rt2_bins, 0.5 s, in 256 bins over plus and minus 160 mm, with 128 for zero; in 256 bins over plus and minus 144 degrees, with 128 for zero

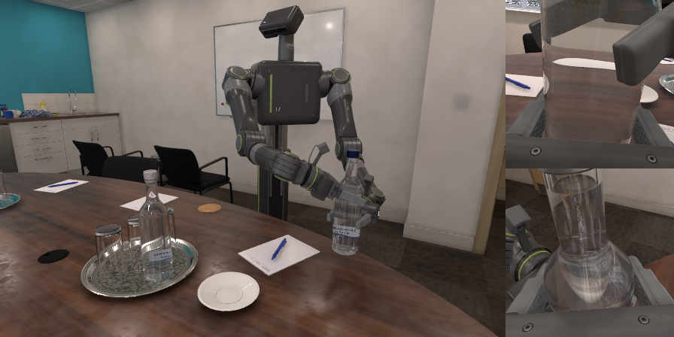R 697 -9 204, 17 90 -41, 98 -19 0, 74. L 705 -40 139, 60 -80 -1, -80 -60 0, 72. Camera 1416 -462 481, -95 22 -24, 22 97 0

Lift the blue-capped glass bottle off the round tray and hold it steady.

0 128 128 128 128 128 128 106 128 128 128 128 128 128 110
